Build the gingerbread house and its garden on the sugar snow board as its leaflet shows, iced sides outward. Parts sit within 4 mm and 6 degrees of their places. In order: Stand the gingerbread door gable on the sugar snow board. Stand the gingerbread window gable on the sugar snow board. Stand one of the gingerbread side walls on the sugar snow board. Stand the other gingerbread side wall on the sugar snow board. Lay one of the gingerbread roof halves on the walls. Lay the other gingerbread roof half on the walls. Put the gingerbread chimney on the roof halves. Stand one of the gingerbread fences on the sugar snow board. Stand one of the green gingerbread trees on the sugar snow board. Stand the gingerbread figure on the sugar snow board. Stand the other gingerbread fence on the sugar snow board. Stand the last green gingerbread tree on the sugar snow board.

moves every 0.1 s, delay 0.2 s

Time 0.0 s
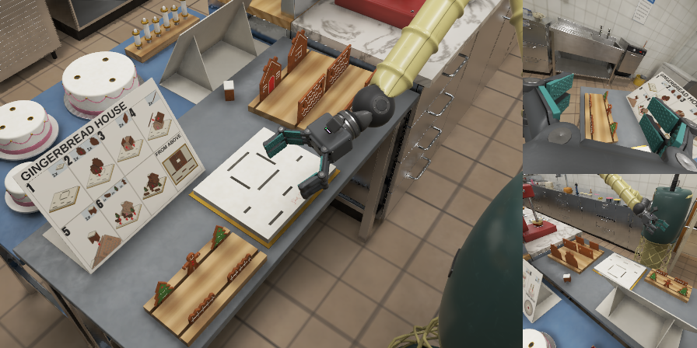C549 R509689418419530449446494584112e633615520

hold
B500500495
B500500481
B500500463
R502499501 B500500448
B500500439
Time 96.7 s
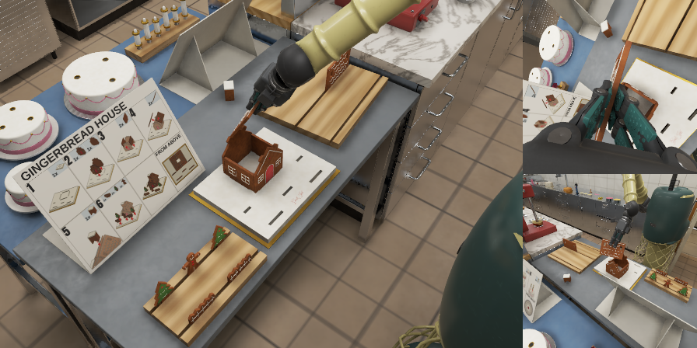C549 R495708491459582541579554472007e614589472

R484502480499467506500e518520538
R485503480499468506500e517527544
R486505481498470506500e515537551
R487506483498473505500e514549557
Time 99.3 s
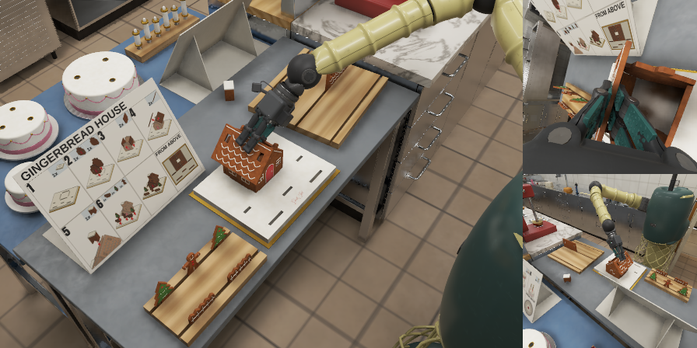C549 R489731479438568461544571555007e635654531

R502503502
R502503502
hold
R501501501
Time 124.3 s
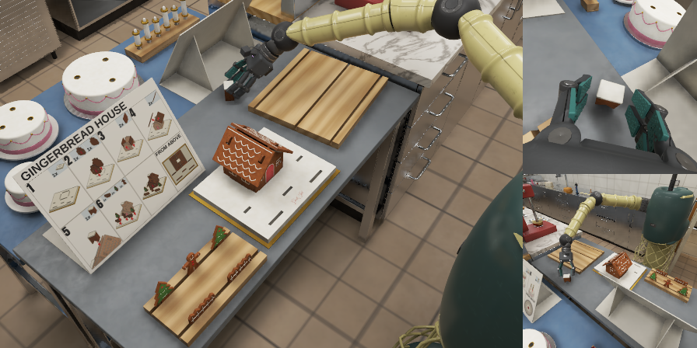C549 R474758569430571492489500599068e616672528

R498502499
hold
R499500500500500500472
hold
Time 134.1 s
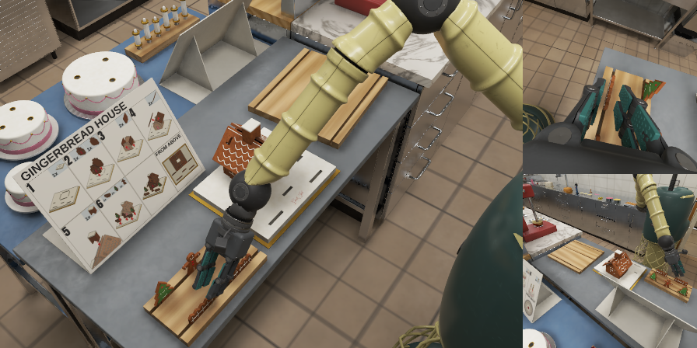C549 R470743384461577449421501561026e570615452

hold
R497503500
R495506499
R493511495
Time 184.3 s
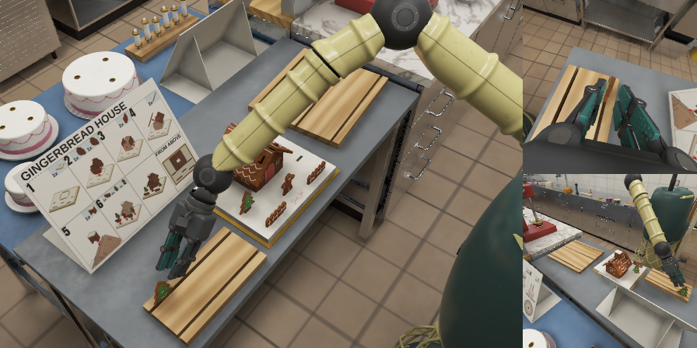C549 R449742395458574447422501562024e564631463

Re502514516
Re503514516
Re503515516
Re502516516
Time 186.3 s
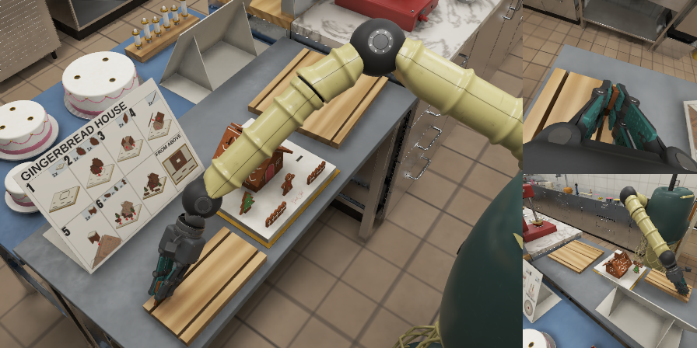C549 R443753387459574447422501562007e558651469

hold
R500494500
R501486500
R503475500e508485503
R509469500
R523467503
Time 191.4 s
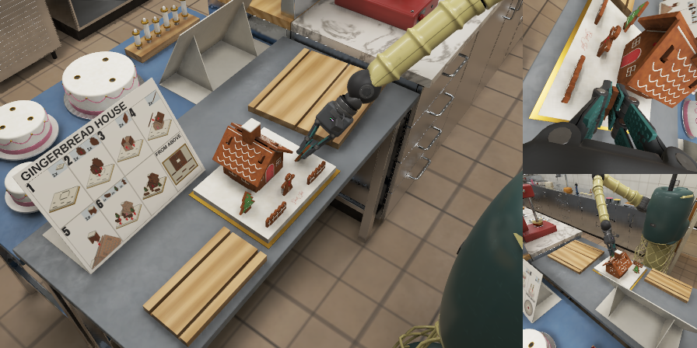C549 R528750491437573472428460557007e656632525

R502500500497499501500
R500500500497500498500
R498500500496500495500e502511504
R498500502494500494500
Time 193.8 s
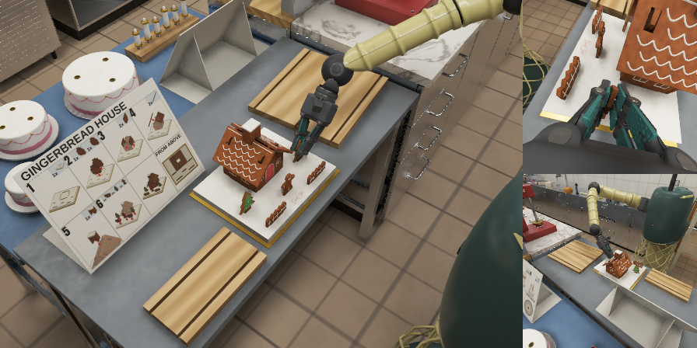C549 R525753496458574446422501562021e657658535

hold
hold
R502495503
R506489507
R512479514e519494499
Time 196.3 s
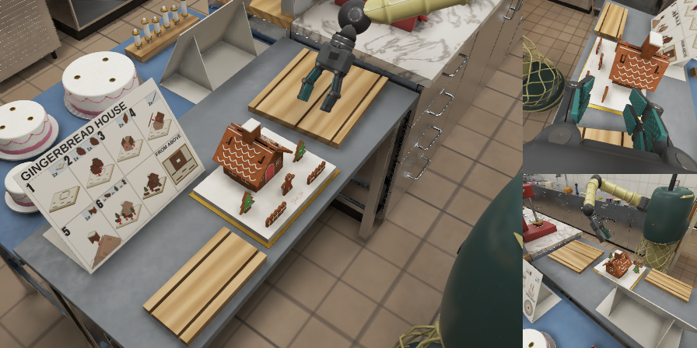C549 R534719507458574446422501562060e674645532

hold
hold
hold
hold
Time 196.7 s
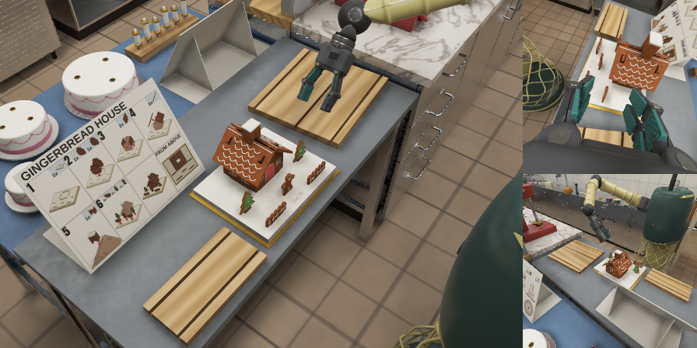C549 R534719507458574446422501562060e674645532

hold
hold
hold
hold
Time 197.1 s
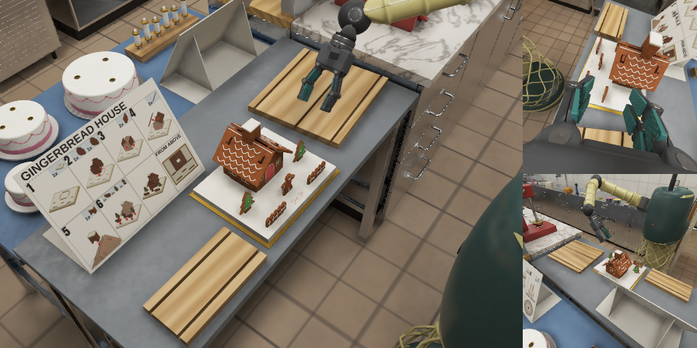C549 R534719507458574446422501562060e674645532

done
